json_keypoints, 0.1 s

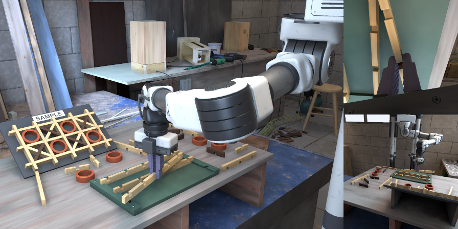R 580 135 53, 0 0 -100, -100 -3 0, 8. Base. Camera 91 888 515, 48 -82 -31, -86 -51 1
{"arm": {"points": [579.2, 135.4, 172.6, 593.6, 135.6, 52.7, 565.4, 134.9, 52.6]}, "base": [0.0, 0.0, 0.000]}

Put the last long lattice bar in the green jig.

{"arm": {"points": [559.8, 118.2, 169.6, 570.1, 116.6, 49.7, 550.0, 119.4, 49.6]}, "base": [-0.1, -0.1, 0.000]}
